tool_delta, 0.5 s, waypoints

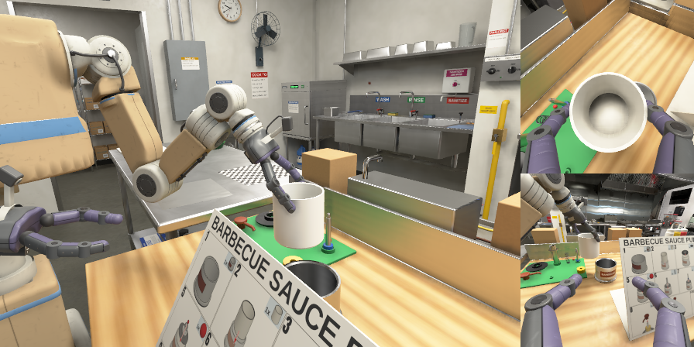R -241 198 412, 95 20 22, 22 0 -97, 75, tips 0 -46 146, 0 45 146. L 64 214 580, 57 80 -20, -34 1 -94, 98, tips 0 59 147, 0 -56 147. Camera 436, -1 28 96, 100 5 0

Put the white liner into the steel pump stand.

R500500500500500500501t500500500i500500500 L513583540487501516486t500485501i500523500
